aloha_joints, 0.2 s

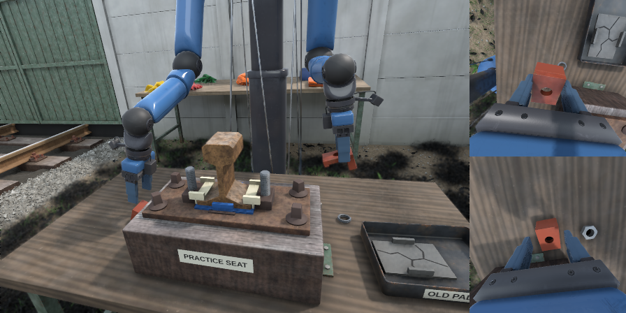R joints 4 13 64 -13 -77 -93, 501 -290 94, 0 -21 -98, -100 -3 1, 64. L joints 8 -13 110 -7 -96 -98, 351 280 183, -1 13 -99, 100 2 0, 56. Torso joints 819. Base. Camera 1072 192 486, -87 -27 -40, -27 96 -7
[0.131, -0.227, 1.924, -0.130, -1.683, -1.702, 0.59, 0.065, 0.235, 1.111, -0.220, -1.338, -1.616, 0.68, 0.819, 0.000, 0.000, 0.000]

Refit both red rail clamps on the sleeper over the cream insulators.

[0.129, -0.230, 1.932, -0.131, -1.688, -1.701, 0.49, 0.064, 0.238, 1.089, -0.220, -1.316, -1.611, 0.79, 0.820, 0.000, 0.000, 0.000]
